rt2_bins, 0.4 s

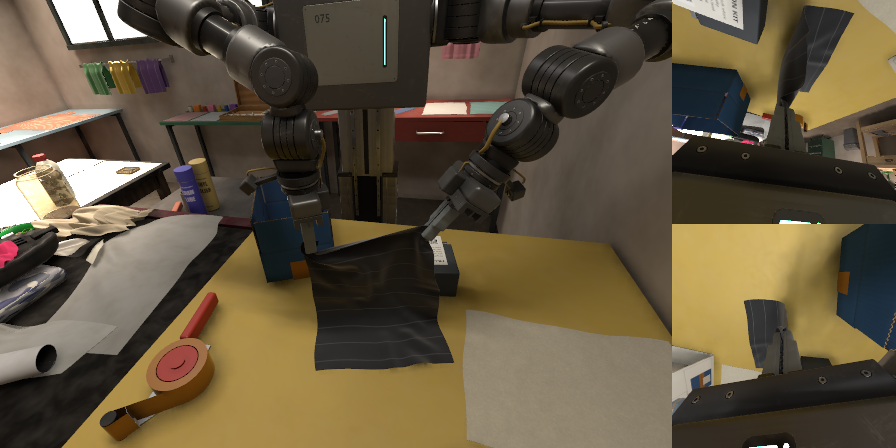R 512 -32 1017, 0 0 -100, -91 -42 0, 2. L 476 184 1036, 10 -56 -82, 98 18 0, 2. Base. Camera 957 141 1366, -81 -22 -54, -20 98 -8

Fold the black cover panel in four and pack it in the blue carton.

0 126 127 125 128 128 128 255 132 119 123 129 128 130 163 128 128 128
